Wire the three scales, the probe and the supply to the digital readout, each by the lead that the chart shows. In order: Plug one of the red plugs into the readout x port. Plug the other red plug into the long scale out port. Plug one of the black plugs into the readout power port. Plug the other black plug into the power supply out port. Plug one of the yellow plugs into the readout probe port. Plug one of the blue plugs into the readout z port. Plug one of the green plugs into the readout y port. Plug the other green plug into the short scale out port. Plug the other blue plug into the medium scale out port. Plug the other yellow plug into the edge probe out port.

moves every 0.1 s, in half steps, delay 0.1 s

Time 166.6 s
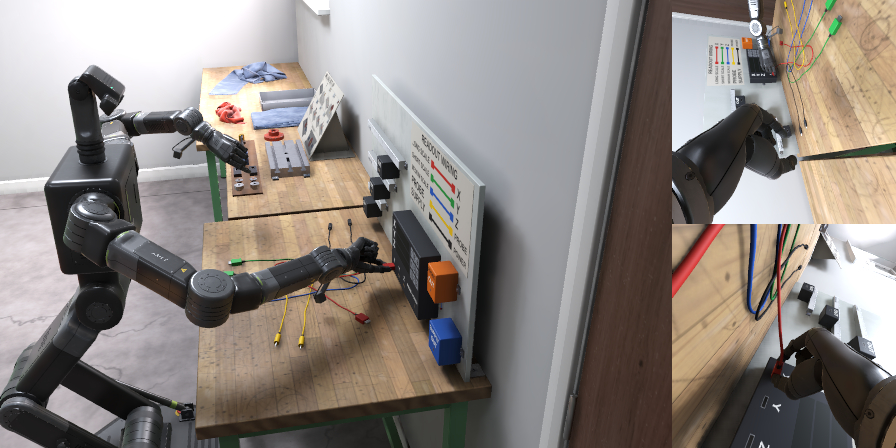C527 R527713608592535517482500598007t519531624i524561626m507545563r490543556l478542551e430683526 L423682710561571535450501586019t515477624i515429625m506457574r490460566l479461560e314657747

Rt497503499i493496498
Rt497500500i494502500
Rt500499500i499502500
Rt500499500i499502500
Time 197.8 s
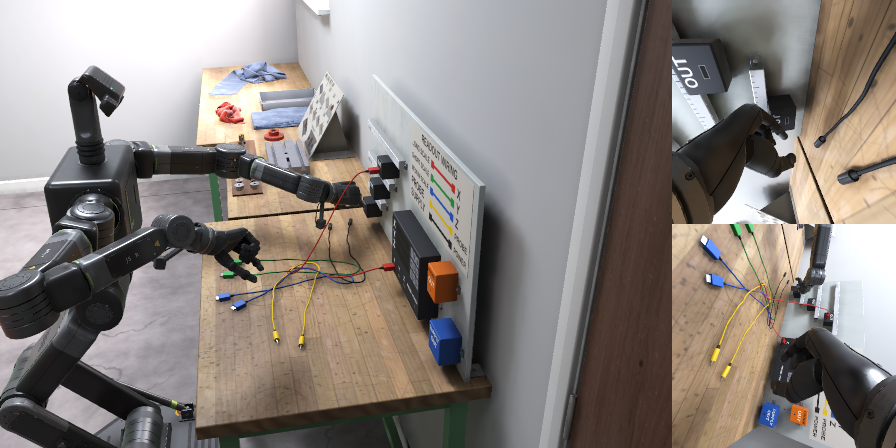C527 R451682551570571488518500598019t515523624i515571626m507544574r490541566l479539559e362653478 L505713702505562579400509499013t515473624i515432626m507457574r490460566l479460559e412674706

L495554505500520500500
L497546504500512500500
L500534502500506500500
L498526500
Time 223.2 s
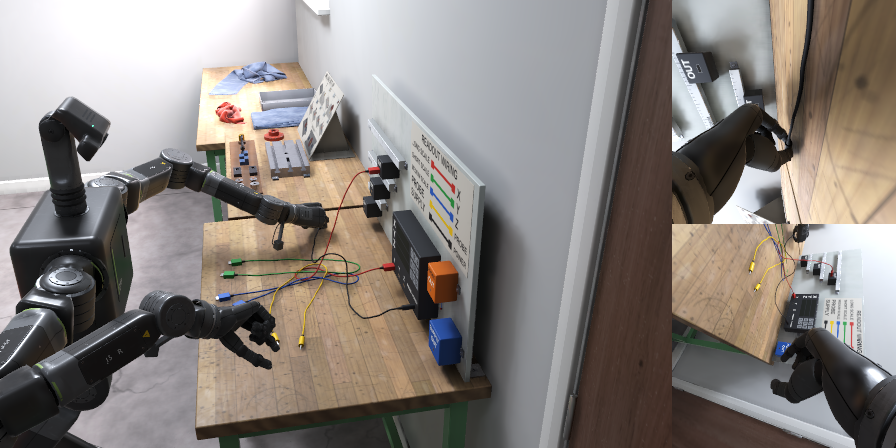C527 R467682477570570488518500598019t515523624i515571626m507544574r490541566l479539559e378652404 L480727696516561578401510513000t513464624i517442626m506456571r490460563l479461556e378667674

Lm500500497r500500497l500500498
Lm500500497r500500497l500500498
L500498502t505477491i505526489m500500497l500500498
L500484502t505476491i505527488m500500497r500499498l500499498
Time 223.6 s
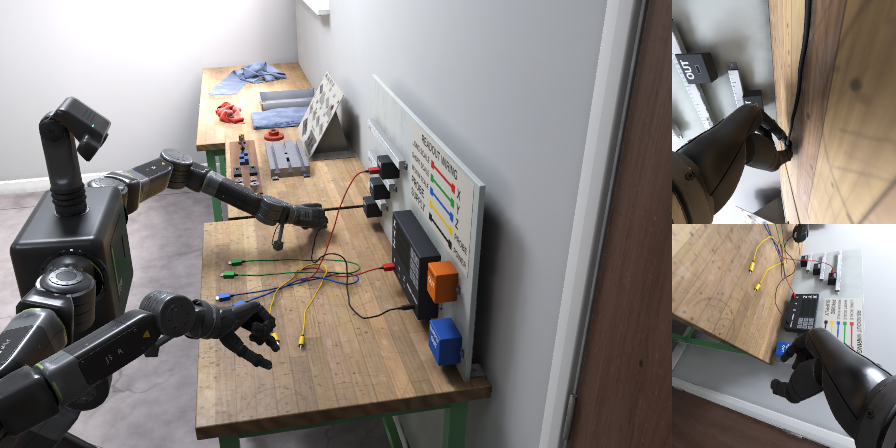C527 R467682477570570488518500598019t515523624i515571626m507544574r490541566l479539559e378652404 L480727696516561578401510513000t512464624i516442626m506456567r491460559l479460554e378667674

L496464497500502502500t505476490m500500497r500499498l500499498
L491446490500508502500t504482494i503519492m500500497
L479438478501516504500t503488496i501513495m500499498r499499498
L466438462501528504500l500499499
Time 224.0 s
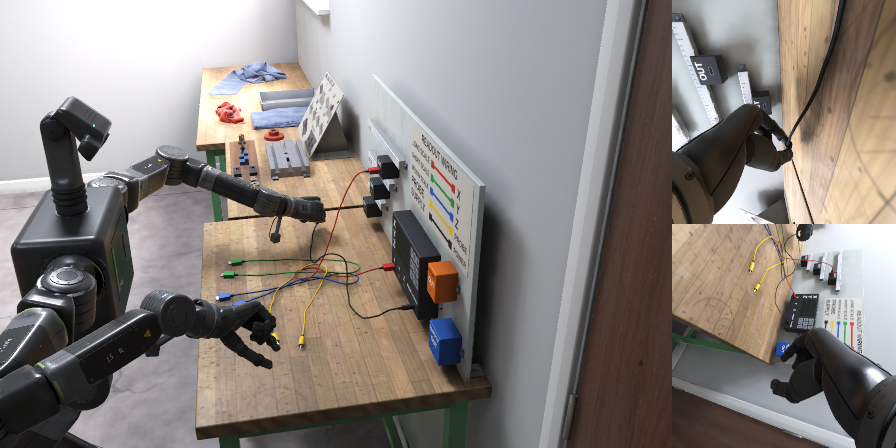C527 R467682477570570488518500598019t515523624i515571626m507544574r490541566l479539559e378652404 L479720695518561577402509517000t512465624i516443626m507456563r491459557l479459552e375665675

L458446450501536506500r499499499
L454454448503538507500t504484495i503515494r500498500
L457462446503538507500t504481494i503517493r500498500
L459468442503538507500t504479493i504520492
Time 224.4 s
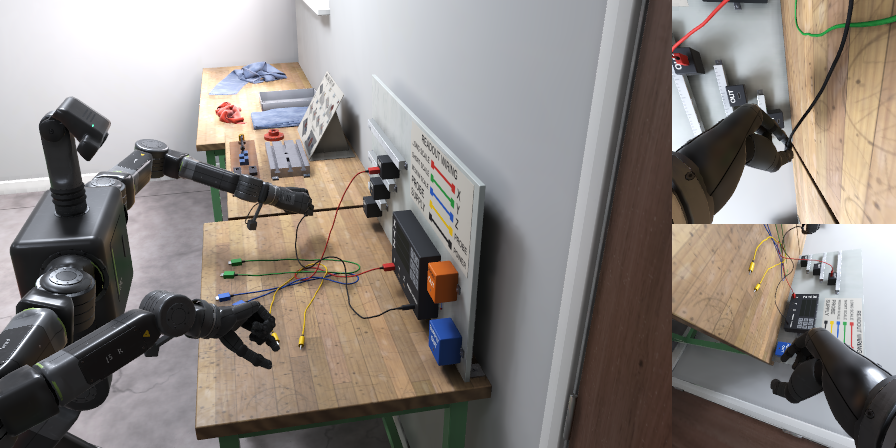C527 R467682477570570488518500598019t515523624i515571626m507544574r490541566l479539559e378652404 L471709685534561572408504540001t513466625i516444626m507455563r490458556l478458551e361660678

L464474437501538504500t504476492i504522491
L471476432501540504500t504474490i504524489
L476480425502540502500i505525488
L482482418500540502500
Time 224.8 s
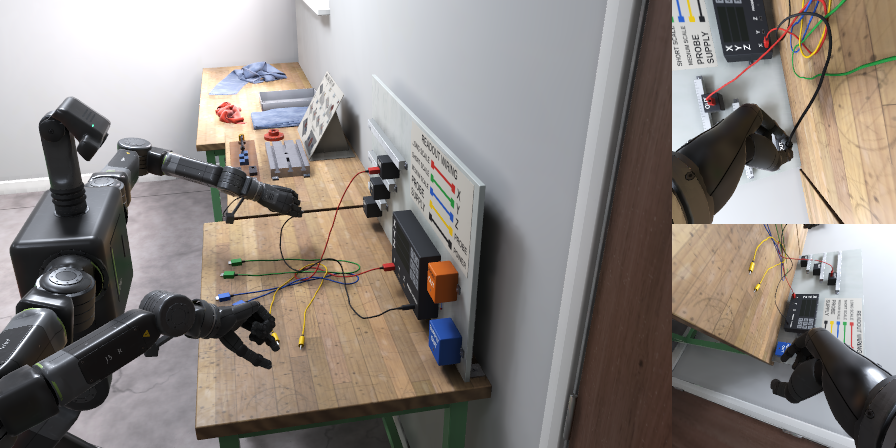C527 R467682477570570488518500598019t515523624i515571626m507544574r490541566l479539559e378652404 L464704671550561561423501563000t512465625i517444626m507455563r490457556l478458551e350658677

L485486412500538502500t505477491i503522490
L489486411500538502500t506475490i504524489
L492488405500538500500t506477491i504522490r500500499
L495490398500538500500t505479493i503519492
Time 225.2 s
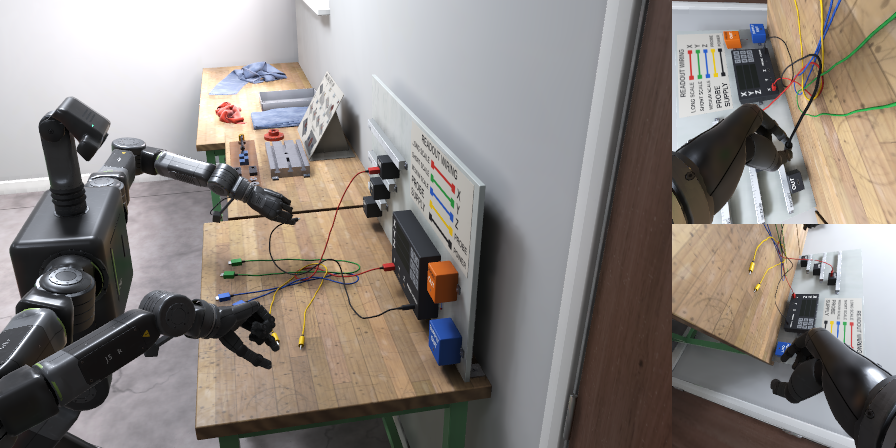C527 R467682477570570488518500598019t515523624i515571626m507544574r490541566l479539559e378652404 L462701652565561545442500582000t511465625i516444626m507455563r490457556l478458551e346658677

L502494391500532500500t505482494i502517493
L509494388500526500500t505487496i502512496
L513496387500522502500e568496504
L517498389500518502500e579494499
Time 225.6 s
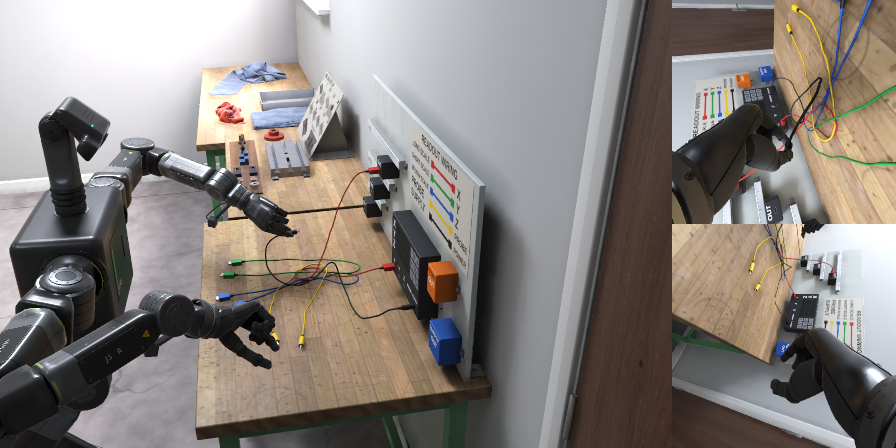C527 R467682477570570488518500598019t515523624i515571626m507544574r490541566l479539559e378652404 L462699629573561531461500592001t512465625i516443626m507455563r490457556l478458551e352658678

L520498396498514500500t503487496e584496494
L518502406498512500500
L515500423500510500500
L510500441500508500500
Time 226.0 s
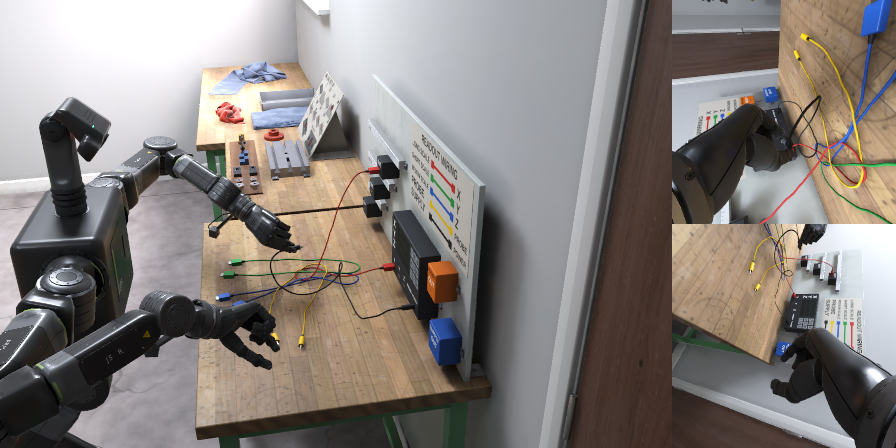C527 R467682477570570488518500598019t515523624i515571626m507544574r490541566l479539559e378652404 L466699609575561523471500596001t514465625i516443626m507455563r490457556l478458551e369658677

L506500463500506500500
L503500484
L500498498
Lt501487496i502514495
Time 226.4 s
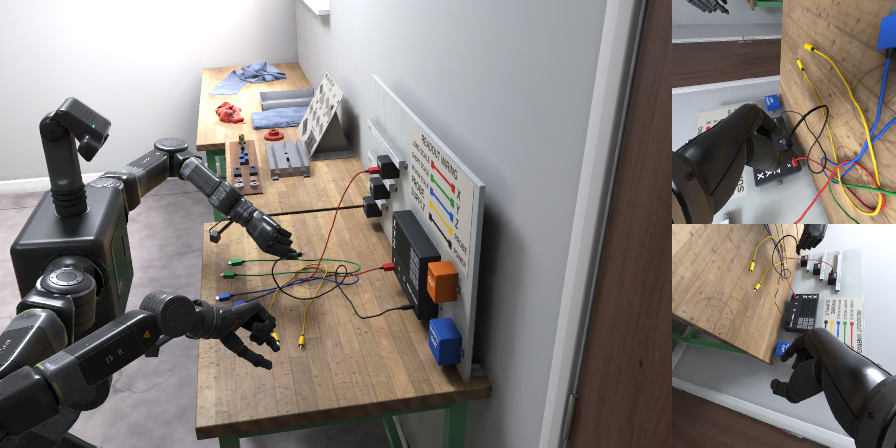C527 R467682477570570488518500598019t515523624i515571626m507544574r490541566l479539559e378652404 L467700602576562521474500596001t514465625i516443626m507455563r490457556l478458551e377659675

hold
hold
hold
L502500502
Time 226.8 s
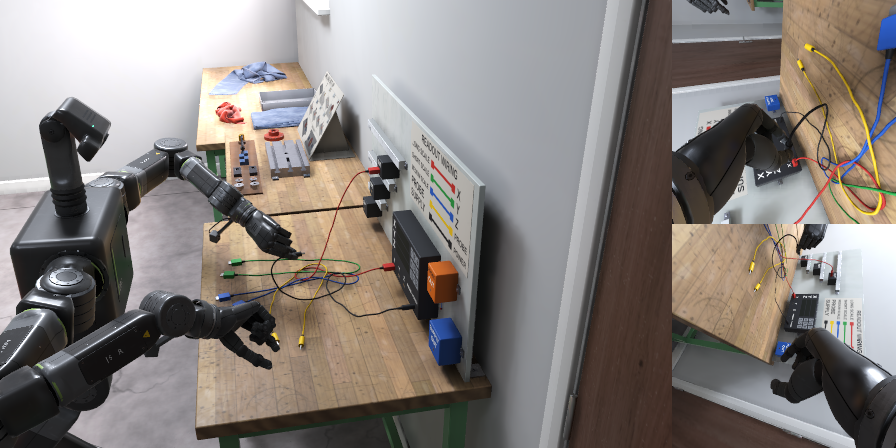C527 R467682477570570488518500598019t515523624i515571626m507544574r490541566l479539559e378652404 L467699602576561521474500597001t513465625i516443626m507455563r490457556l478458551e377658675

L504500503
hold
hold
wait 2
B500499500
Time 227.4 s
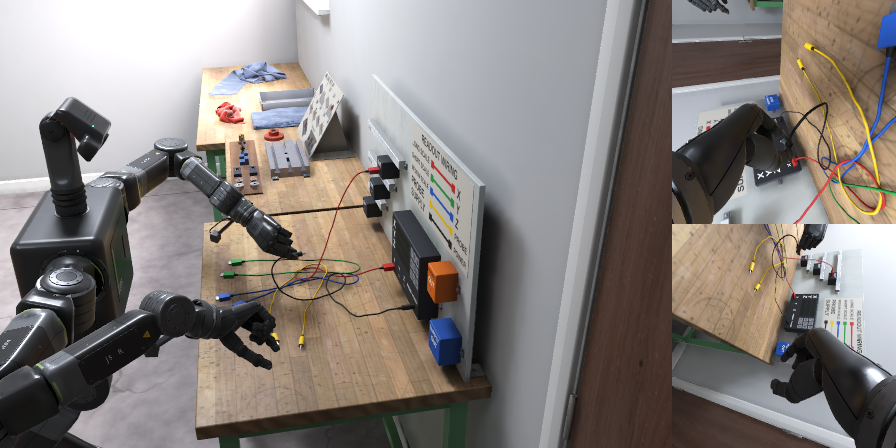C527 R467682477570570488518500598019t515523624i515571626m507544574r490541566l479539559e378652404 L467700602576561521474500597001t513465625i516443626m507455563r490457556l478458551e377658675

B500498500
B501497500
B501496500
B501495500
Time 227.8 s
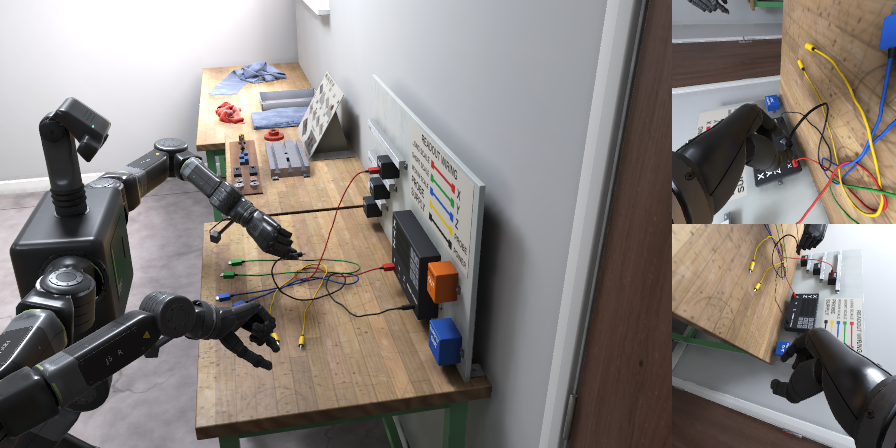C527 R467682476570570488518500598019t515523624i515571626m507544574r490541566l479539559e378652403 L468699601576561521474500597001t513465625i516443626m507455563r490457556l478458551e377658674

B501494500
B501493500
B501492500
B501491500
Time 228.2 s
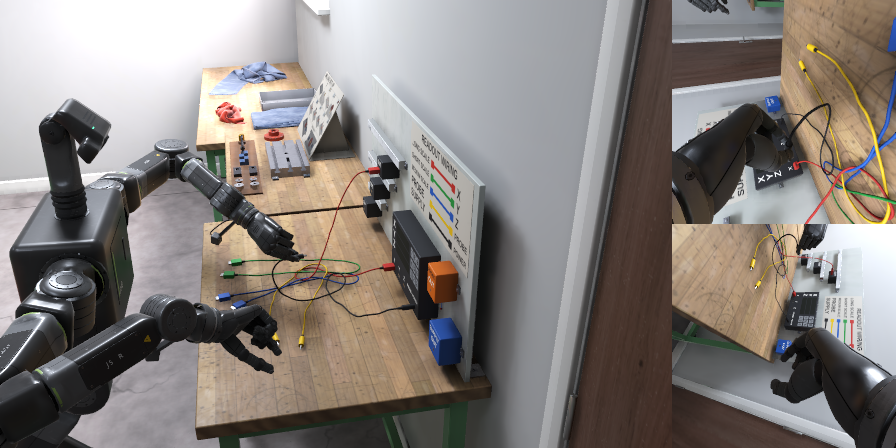C527 R468682474570570488518500598019t515523624i515571626m507544574r490541566l479539559e379652401 L469700599576561521474500597001t513465625i516443626m507455563r490457556l478458551e378658672

B501491500
B501491500
Lt501487496 B502490500
B502489500
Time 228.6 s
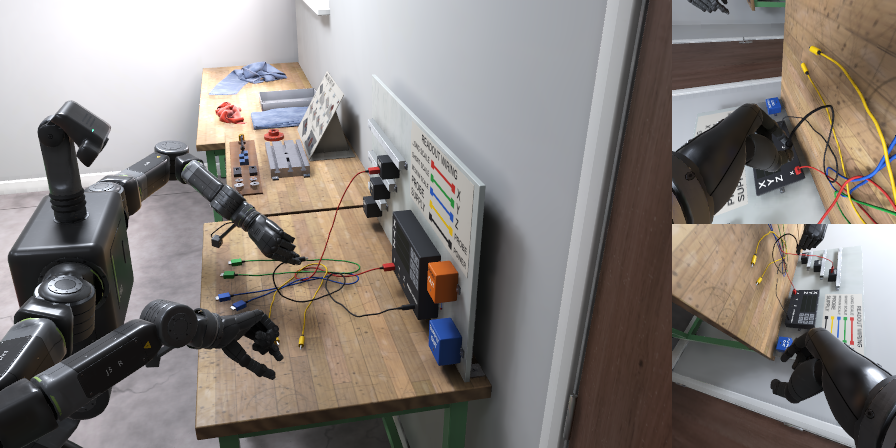C527 R469682470570570488518500598019t515523624i515571626m507544574r490541566l479539559e380652397 L470700595576561521474500597001t513465625i516443626m507455563r490457556l478458551e379658668

B502489501
B501490501
B501489500
B501489500
